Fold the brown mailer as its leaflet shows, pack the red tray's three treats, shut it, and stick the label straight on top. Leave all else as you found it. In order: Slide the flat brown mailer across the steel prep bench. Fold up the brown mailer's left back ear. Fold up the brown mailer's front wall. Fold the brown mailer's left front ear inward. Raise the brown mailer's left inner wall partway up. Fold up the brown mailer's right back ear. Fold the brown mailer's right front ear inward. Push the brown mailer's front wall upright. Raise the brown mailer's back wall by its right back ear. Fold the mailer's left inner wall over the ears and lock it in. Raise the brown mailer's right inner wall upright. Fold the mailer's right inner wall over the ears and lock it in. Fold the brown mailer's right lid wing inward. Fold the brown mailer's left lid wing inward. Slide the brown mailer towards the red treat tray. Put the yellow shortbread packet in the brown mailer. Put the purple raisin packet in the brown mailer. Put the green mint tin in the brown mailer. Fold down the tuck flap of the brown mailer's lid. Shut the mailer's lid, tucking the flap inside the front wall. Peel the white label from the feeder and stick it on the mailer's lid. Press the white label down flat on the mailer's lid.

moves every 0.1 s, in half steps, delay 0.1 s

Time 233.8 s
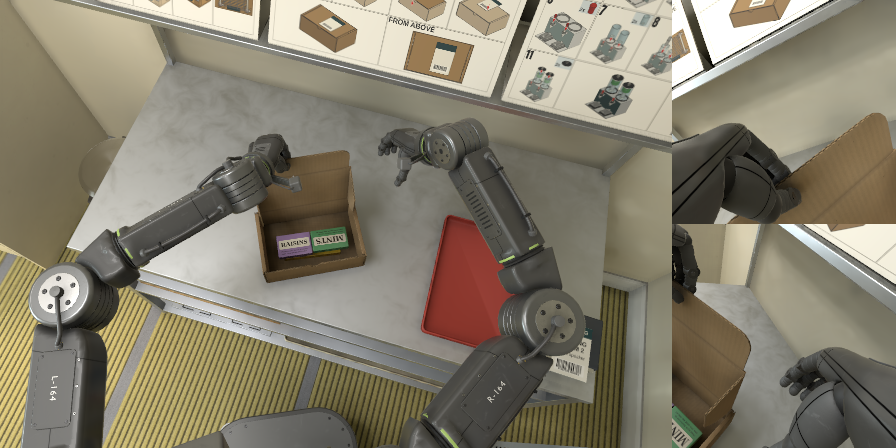C567 R528705369478596484468509594062t513502604i518577606m503577606r489577602l477577591e575675287 L477708372528594519504519402000t513467604i516456605m504458605r489460603l477460592e405677294

hold
hold
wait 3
L497496495
R498496497 L495496496
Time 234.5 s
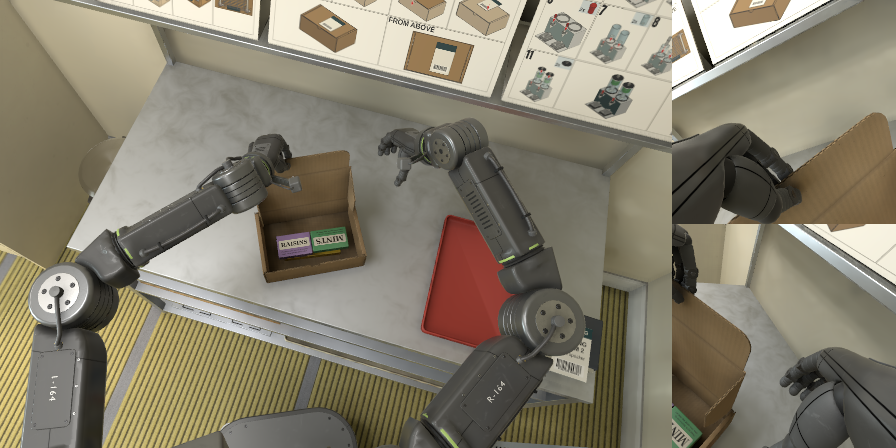C567 R528705369478596484467509594062t513502604i518577606m503577606r489577602l477577591e575675287 L477708372528594519504519402000t514467604i518456605m502459604r490461603l477460592e405677294

hold
hold
hold
R498498497 L503500479507500500500
L506502462514500503500
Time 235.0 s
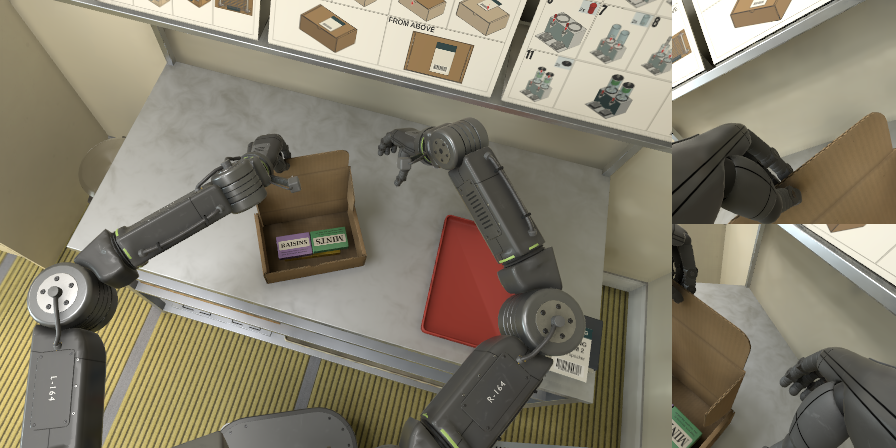C567 R528705369478596484467509594062t513502604i518577606m503577606r489577602l477577591e575675287 L477708372528594519504519402000t514467604i518456605m502459604r490461603l477460592e405677294

L508504448519500504500
L507506447522500504500e475504495
L508510451528500505500
L506514459534500508500
